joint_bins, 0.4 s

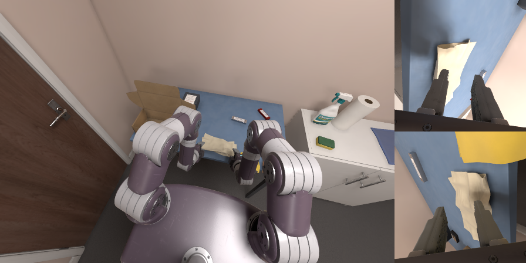R joints -14 49 53 97 1 -72 -77, 445 -97 874, 78 18 -59, -61 9 -79, 41. L joints -13 47 57 93 -1 -71 -77, 448 98 872, 79 -19 -58, 61 10 79, 35. Torso joints 813. Base. Camera 12 18 1678, 55 14 -82, 24 -97 0

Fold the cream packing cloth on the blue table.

128 120 120 134 128 151 143 110 130 115 117 139 129 159 136 102 128 128 128 128
